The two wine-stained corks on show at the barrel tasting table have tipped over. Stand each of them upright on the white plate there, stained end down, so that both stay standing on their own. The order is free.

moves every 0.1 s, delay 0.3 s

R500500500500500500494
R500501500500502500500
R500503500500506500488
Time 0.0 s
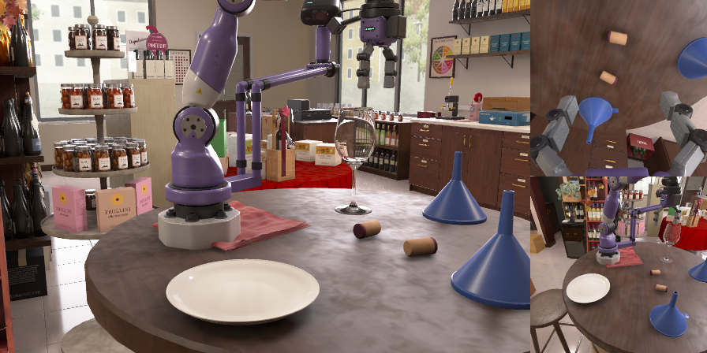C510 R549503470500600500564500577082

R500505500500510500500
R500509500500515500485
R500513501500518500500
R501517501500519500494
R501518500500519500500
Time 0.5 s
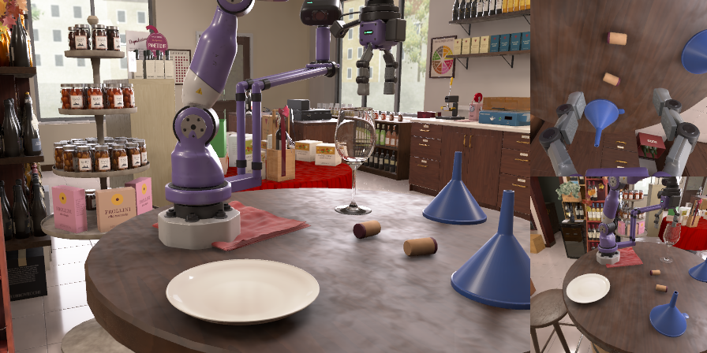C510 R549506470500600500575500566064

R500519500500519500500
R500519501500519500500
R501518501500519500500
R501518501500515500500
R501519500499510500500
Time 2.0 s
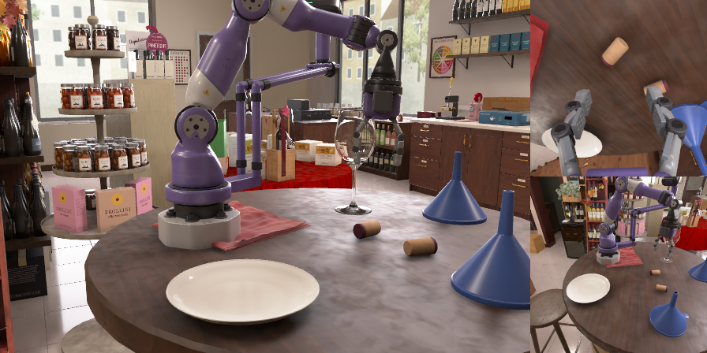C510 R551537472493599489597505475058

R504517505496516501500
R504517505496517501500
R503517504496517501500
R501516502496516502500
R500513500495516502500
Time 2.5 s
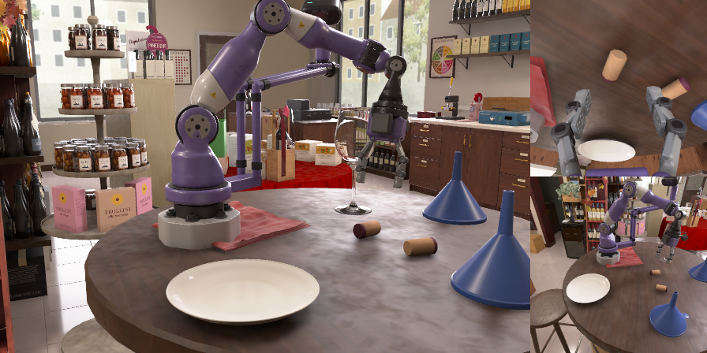C510 R553547475485597484583504445058

R498510499495517501500
R498507499497514501500
R499505500498509501500
hold
R500500500500501500500
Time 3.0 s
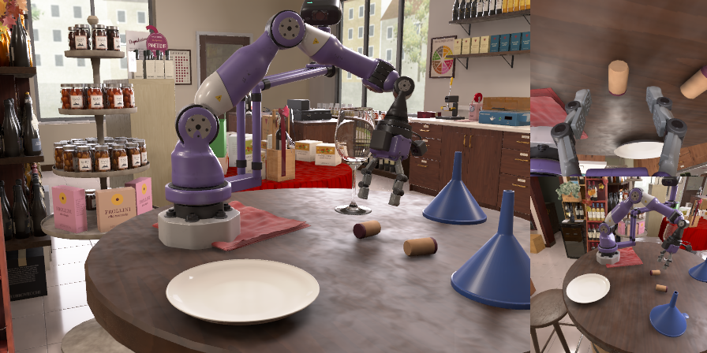C510 R552554475476595482562501422058

R500500499
hold
hold
R498503499499500501500
R496509498497501503500
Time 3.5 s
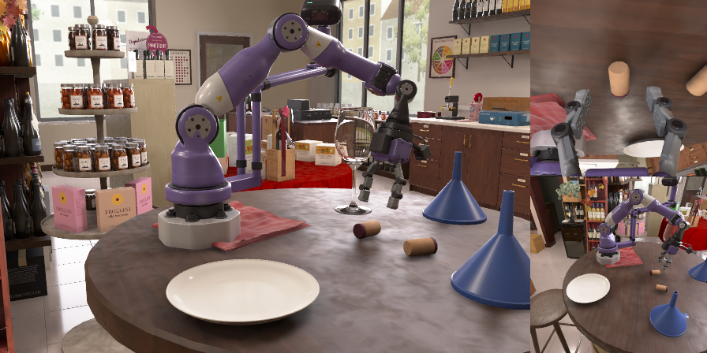C510 R552555475475595482559500419058

R495515496496501505500
R494519495496500507494
R494518495496500506500
R495515496497501504486
R497511498498501502500
R498506499
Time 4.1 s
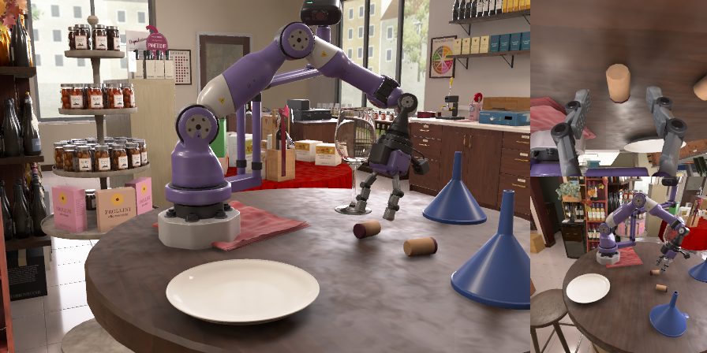C510 R550562473467591477558501419058

R499503499
hold
R500500500
R500500500500500500460
R500500500500500500460
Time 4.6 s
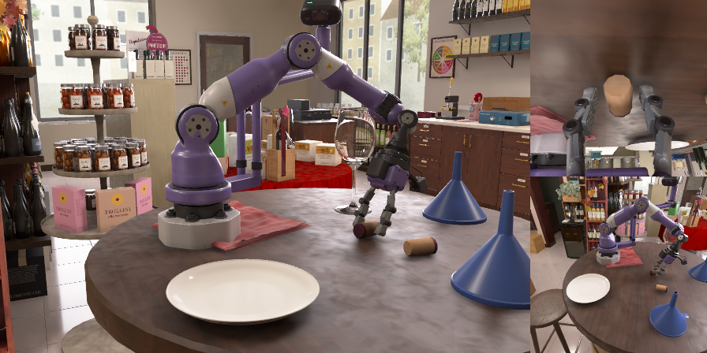C510 R549566472464590475558500418044

R500500500500500500466
hold
hold
hold
hold
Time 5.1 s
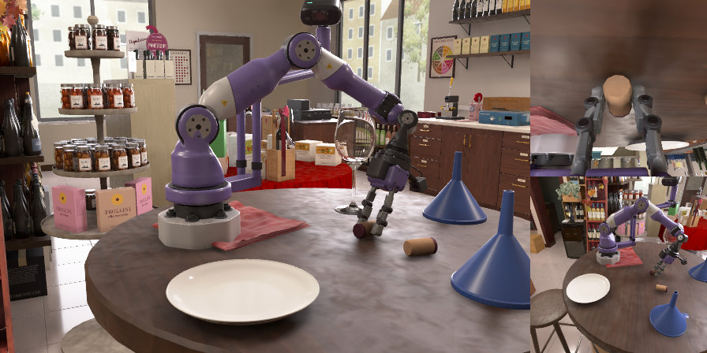C510 R548566472464590475558500418027

hold
R500498500
R500496500500499500500
R499493499501497501500
R497491497502493502500
R494489493503488503500
R491488490503485505500
R490489488503484506500
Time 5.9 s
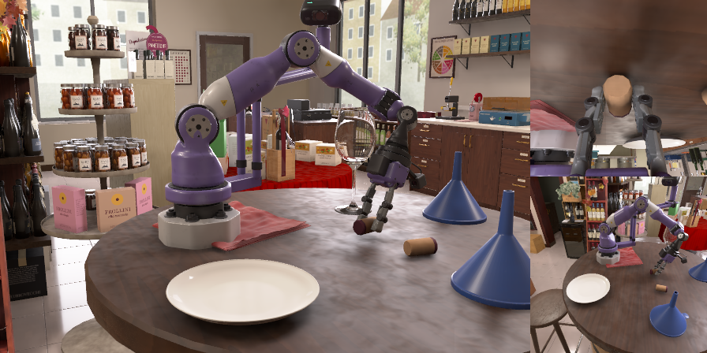C510 R548563471464590474562502422027

R489492487503483506500
R488494486503483507500
R488495486503483507500
R488496485504483507500
R487496485504483508500
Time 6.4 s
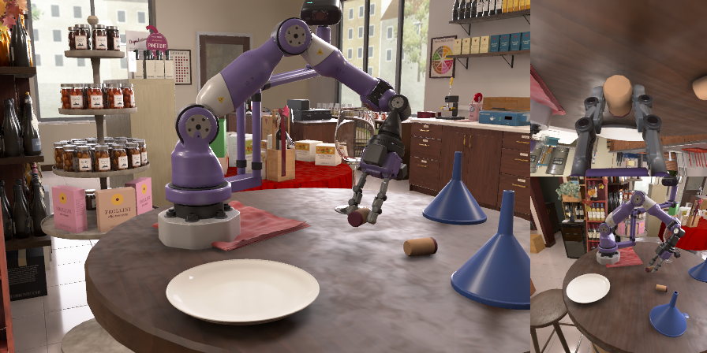C510 R542558464464588469582514445027

R488496485503484508500
R488497486503484508500
R488498486503484509500
R487497485503484509500
R487497485504484509500
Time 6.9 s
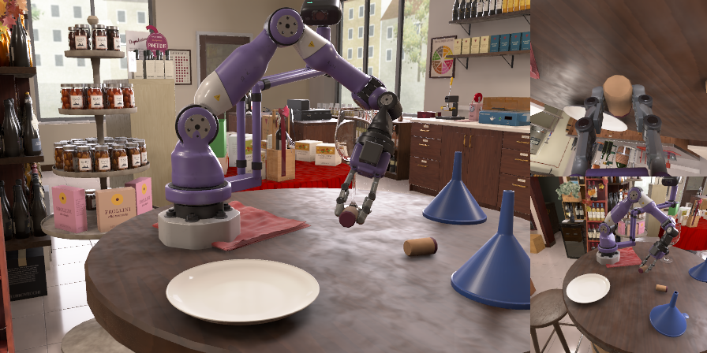C510 R536555456462585463592530475027

R488498486504485509500
R488498485503485510500
R487498485503485510500
R488498486504485510500
R488498486504485511500
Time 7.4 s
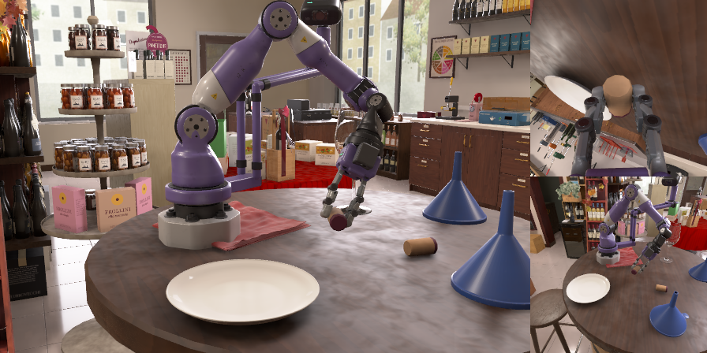C510 R529554447460581457588547506027

R487499485504485511500
R487499485504486511500
R488498485504486511500
R488498485504486511500
R488499486505487512500
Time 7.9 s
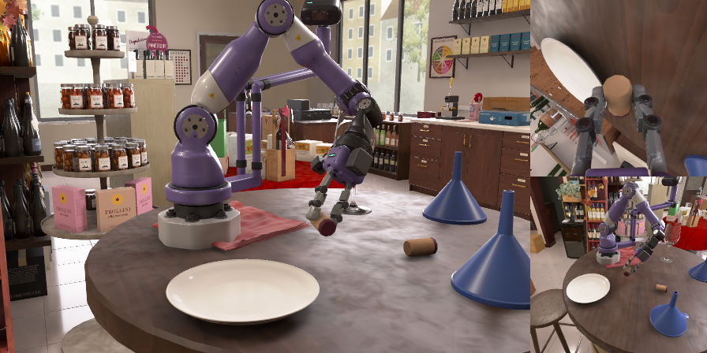C510 R521553439457576452571562534027

R487499486505487512500
R487499485505487512500
R488499485505487512500
R488499486505487512500
R488499486505487512500
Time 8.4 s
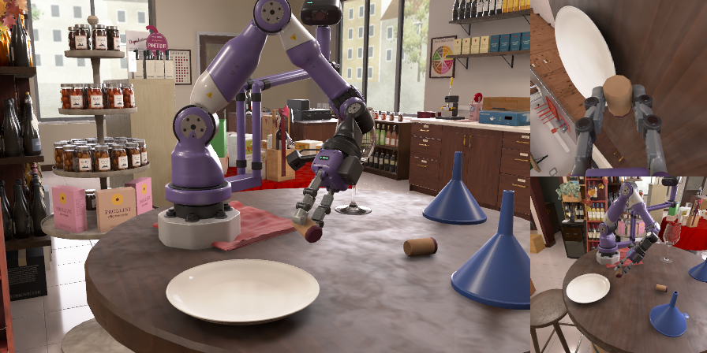C510 R514553430454571447544570556027

R488499485505488513500
R488499485505488513500
R487499485505488513500
R487499486506488513500
R488500486506489513500
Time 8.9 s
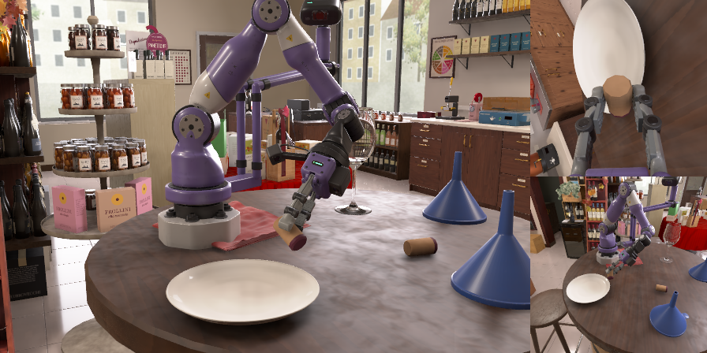C510 R507552422450565442511571570027

R488500485506489513500
R488500485506489514500
R488500486506489514500
R487501486506490514500
R487501486506490514500
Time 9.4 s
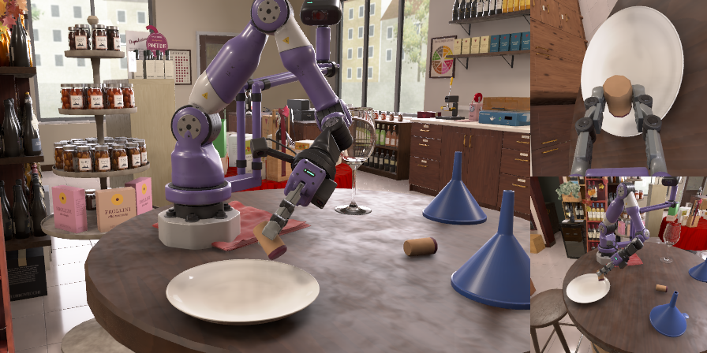C510 R500552413447559439478560577027

R488501486507490513500
R489502486507490513500
R488503486507490514500
R488504486507491515500
R490506487507491514500
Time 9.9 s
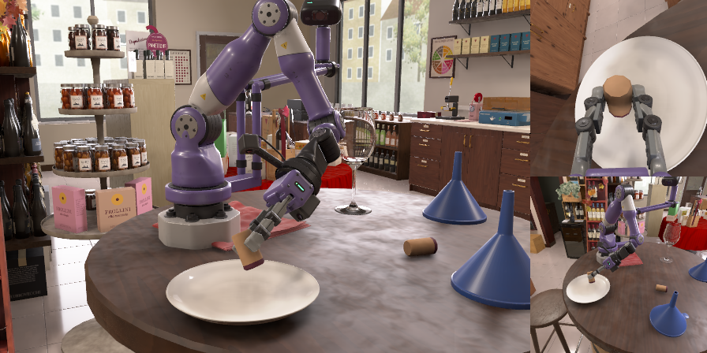C510 R494553405445553435449540576027

R492506490507492513500
R495504495504495508500
hold
hold
hold
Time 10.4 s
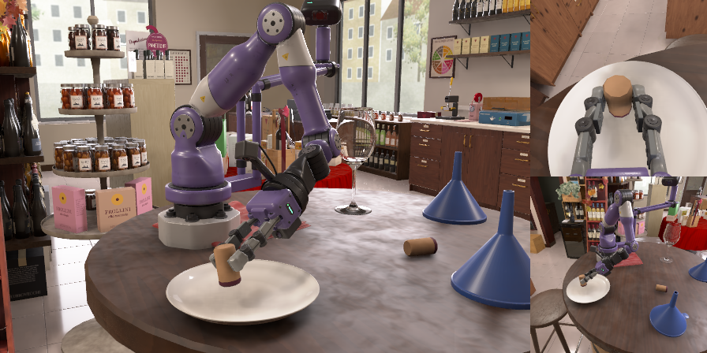C510 R488556399443547433431516570027

R499504498503496506500
R498507497506493512500
R498506498506494510500
R500503500504496506500
R500501500
hold
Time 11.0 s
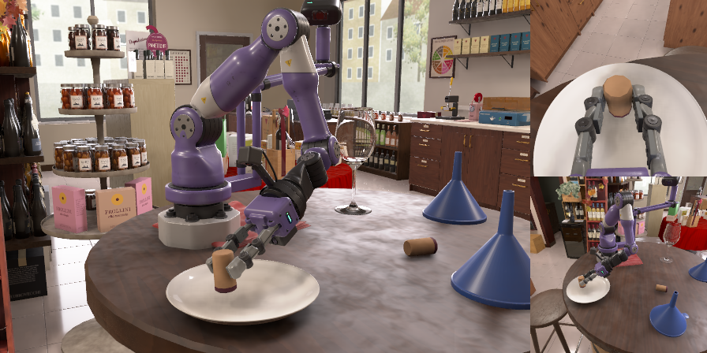C510 R488558398442545432425504566027

hold
hold
R500505500
R499510500
R499509500
R500505500
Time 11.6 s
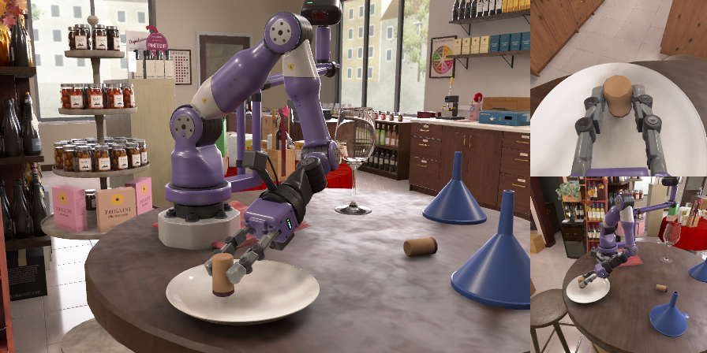C510 R488558398443544431423500564027

R500502500
hold
R500502500501500500500
hold
R500502500501500500519
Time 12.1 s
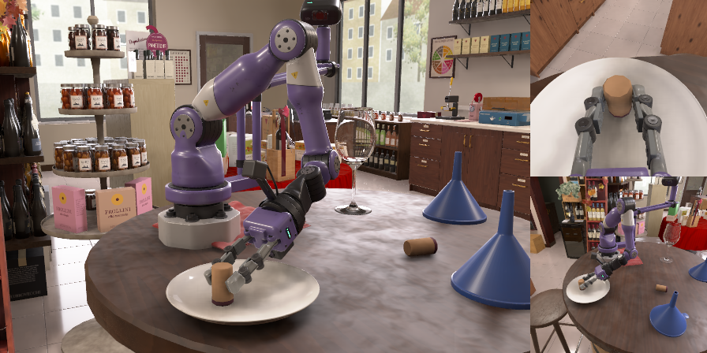C510 R487561398442544431424501564027

hold
hold
hold
hold
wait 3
R501498500
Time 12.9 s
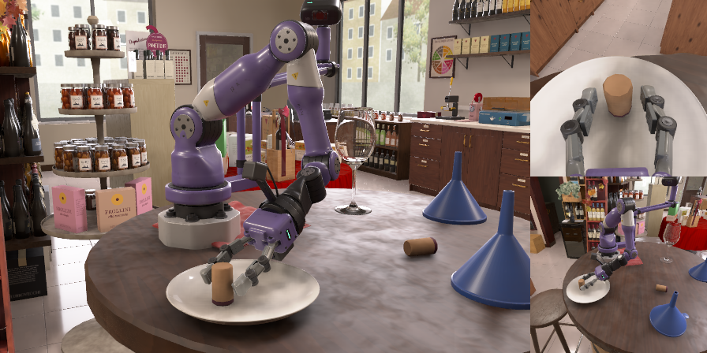C510 R487562398442544431424500564046

R502494501
R503489503
R505485505500500500503
R510481509502501498500
R516480512504502494506
R520484514506503490500
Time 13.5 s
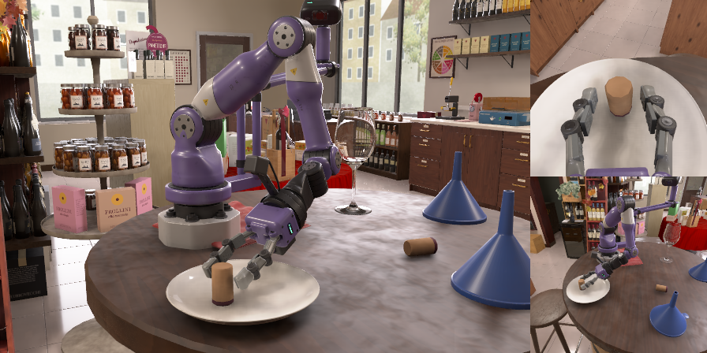C510 R489558399442544431423500564046

R523488516509504487508
R525492517510505485500
R526495517510505484500
R527497517510505484503
R528498518510505485500
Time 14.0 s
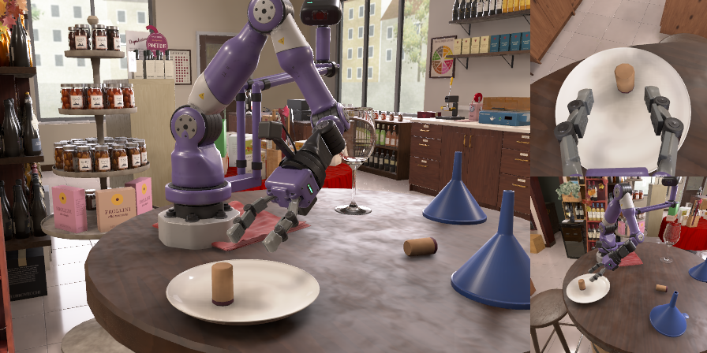C510 R499549407448561440427505569055

R528499518510505485500
R528500517511505484500
R528501517511505484500
R529501517510506484500
R529502518510506484500
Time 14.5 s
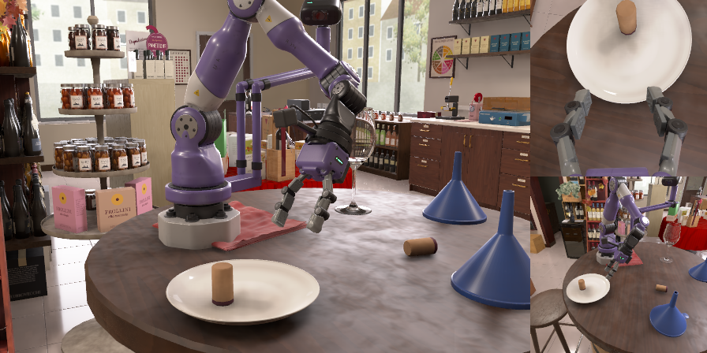C510 R514548417465584458437511577058

R529502518511505484500
R529502517511505484500
R529502517510505484500
R529503517510505484500
R529503517511505484500
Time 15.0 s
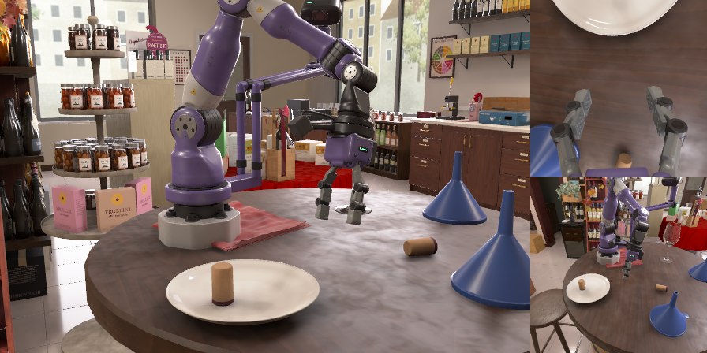C510 R530548427488597479448512585058

R529504517511505484500
R528505517511505484500
R527505516511505484500
R524506514510505484500
R520507511510505483500
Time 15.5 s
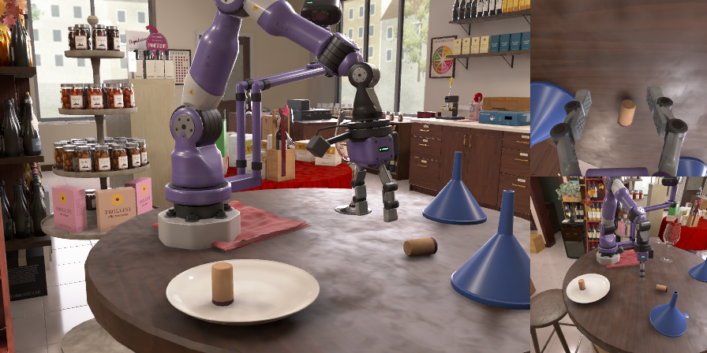C510 R545550436516599497460509591058

R515507507510505484500
R509506504508504489500
R505504502505503493500
hold
R500501500501501499500
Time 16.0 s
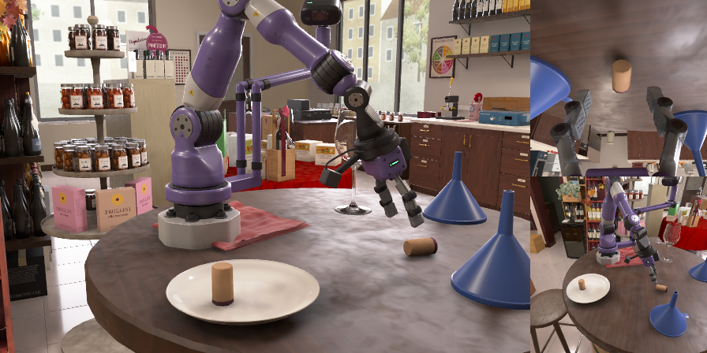C510 R556554443543589512470502595058

hold
hold
R502507501
R505513502
R507516502
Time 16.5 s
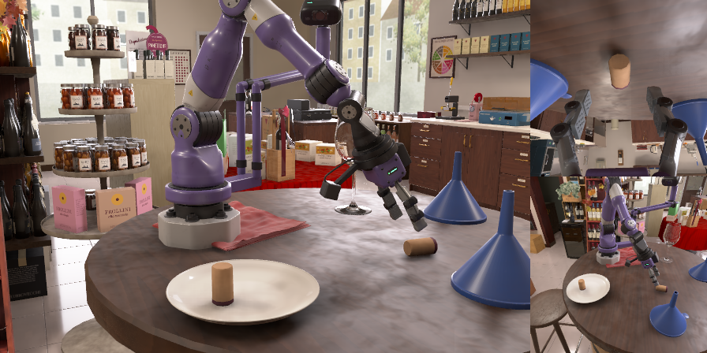C510 R557554443548587514472500596058

R508519503500500500494
R507517503
R505513502500500499486
R504508500
R502504500
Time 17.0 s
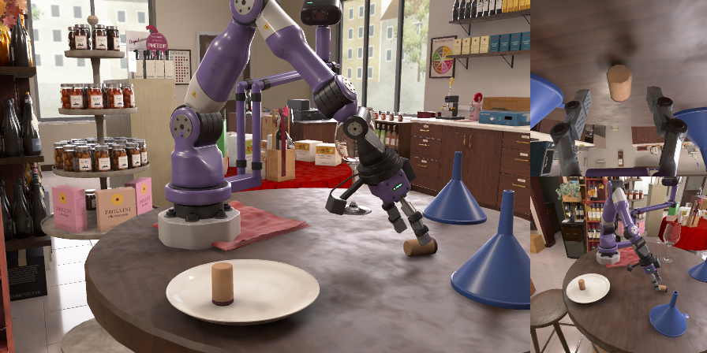C510 R560563444548587514472500596058

R501502500
hold
hold
R500500500500500500460
R500500500500500500460
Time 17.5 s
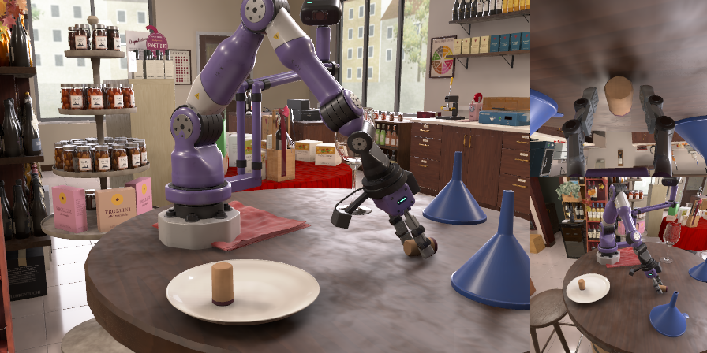C510 R562566445548586514472500596044

R500500500500500500465
hold
hold
hold
hold
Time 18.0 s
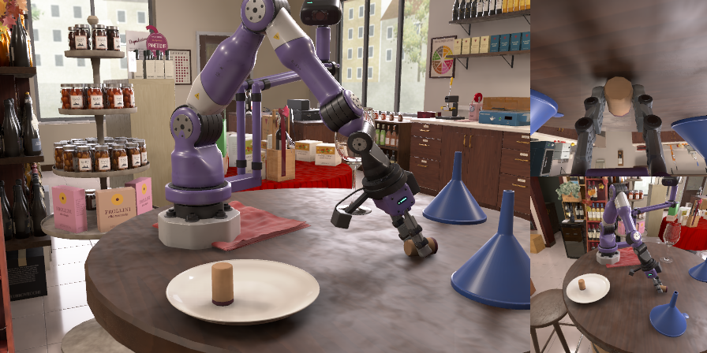C510 R562566445548586514472500596027

hold
R500497500
R499494500500500501500
R496489498498500503500
R492485495497499507500
R484484490496498512500
R477486486494498516500
R473489483492498517500
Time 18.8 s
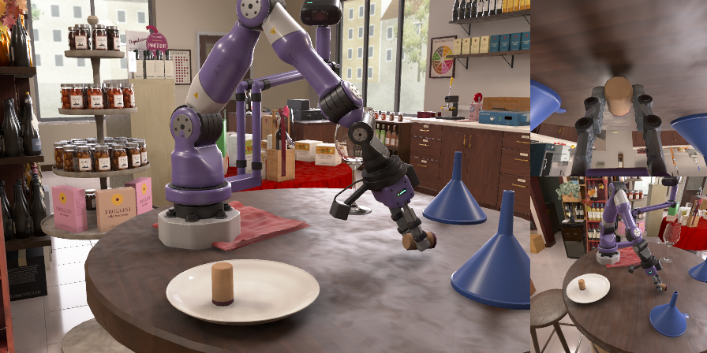C510 R560561443543589512471501596027

R471492482492498518500
R471494482493498518500
R470496482493498518500
R470497482492498518500
R470497481492497518500
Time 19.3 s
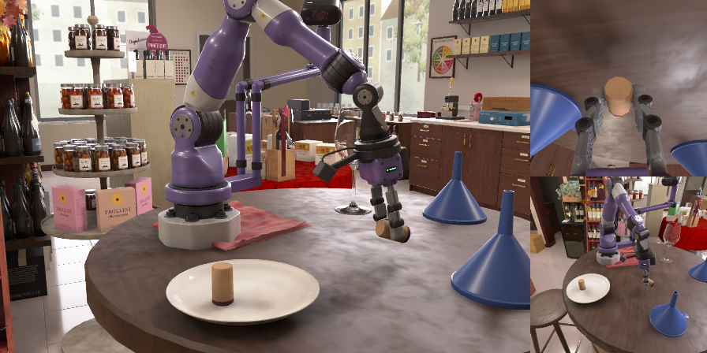C510 R545555434513599501467503594027

R470497481492497518500
R470498481492498518500
R469498482492498519500
R469498482492497519500
R470499482492497518500
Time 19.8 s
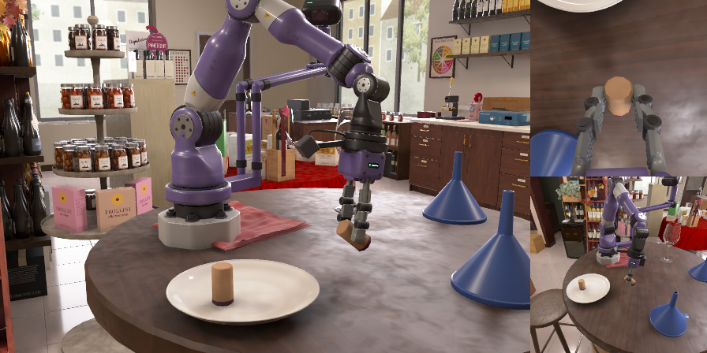C510 R529554424481597487461505592027

R470500481492498518500
R470500481492498518500
R470501481492497518500
R472504482492497519500
R476506485492497519500
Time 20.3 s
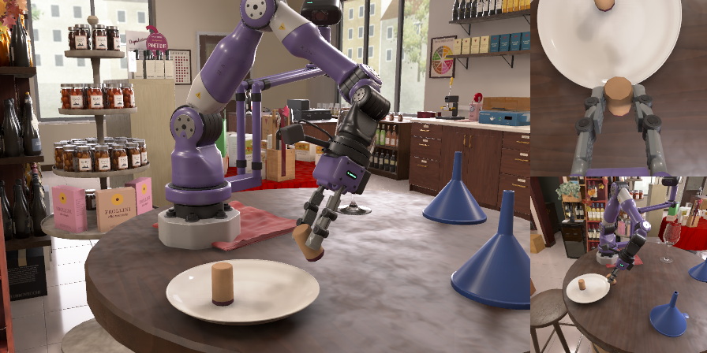C510 R512553414451583472456504590027

R482509489492497518500
R489510493493498517500
R494508496495498513500
R497506498497498508500
R499503499498499504500
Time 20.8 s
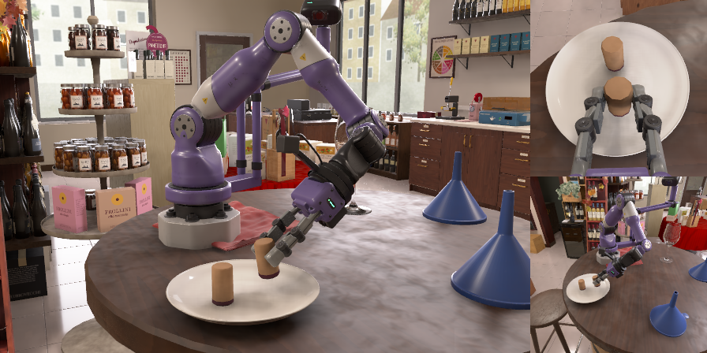C510 R500557406428557460451501587027

R500501500499500501500
hold
hold
R500505500
R500509500
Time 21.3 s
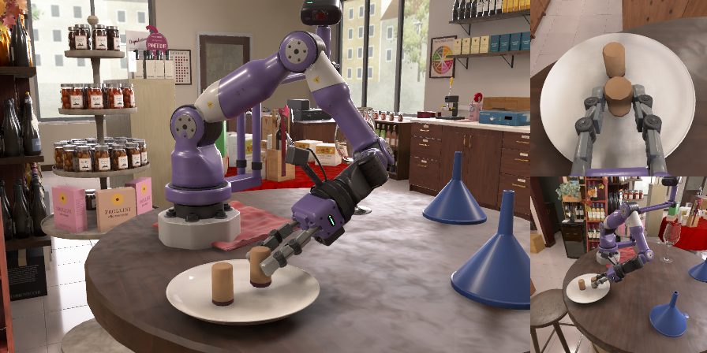C510 R500558406425550457450500587027

R500508500
R500505500
R501504500
hold
hold
hold
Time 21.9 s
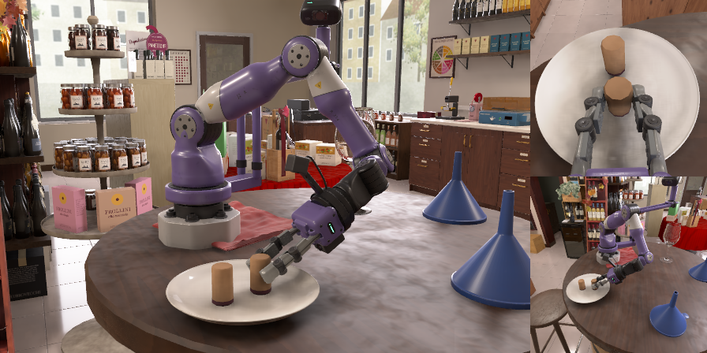C510 R500561406425549457450500587027

R500504500501500499519
hold
hold
hold
hold
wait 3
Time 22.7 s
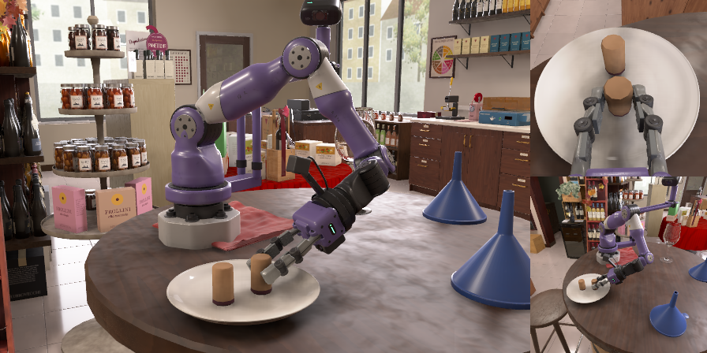C510 R500562406425550457450499587042

R501498501
R503495502
R506489503
R509483505
R512478507500500500512
